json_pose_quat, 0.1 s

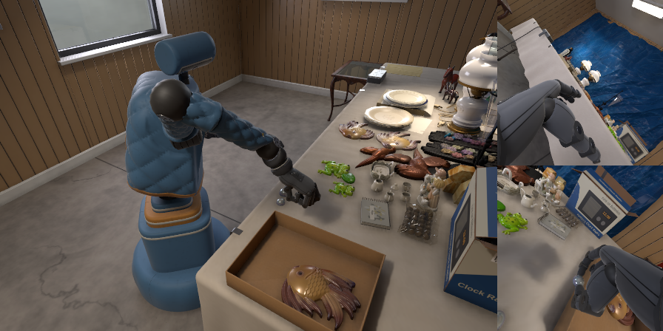R 446 -509 837, 1 0 -100, 80 -60 1, 8, tips 18 29 107, 25 63 109, 6 44 68, -13 42 60. L 387 274 702, 33 -93 18, -93 -35 -9, 96, tips 17 13 122, 29 -106 123, 6 -107 125, -18 -107 121. Camera 160 -1148 1455, 16 81 -56, 98 -21 -3
{"right": {"position": [0.446, -0.509, 0.837], "rotation": [0.002, 0.895, 0.446, 0.002], "gripper": 0.008, "thumb": [0.018, 0.029, 0.107], "index": [0.025, 0.063, 0.109], "middle": [0.006, 0.044, 0.068], "ring": [-0.013, 0.042, 0.060]}, "left": {"position": [0.387, 0.274, 0.702], "rotation": [0.413, 0.506, -0.395, 0.646], "gripper": 0.096, "thumb": [0.017, 0.013, 0.122], "index": [0.029, -0.106, 0.123], "middle": [0.006, -0.107, 0.125], "ring": [-0.018, -0.107, 0.121]}}

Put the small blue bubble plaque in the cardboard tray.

{"right": {"position": [0.425, -0.550, 0.833], "rotation": [0.000, 0.924, 0.384, -0.001], "gripper": 0.005, "thumb": [0.018, 0.032, 0.106], "index": [0.025, 0.061, 0.108]}, "left": {"position": [0.387, 0.274, 0.701], "index": [0.029, -0.106, 0.124]}}
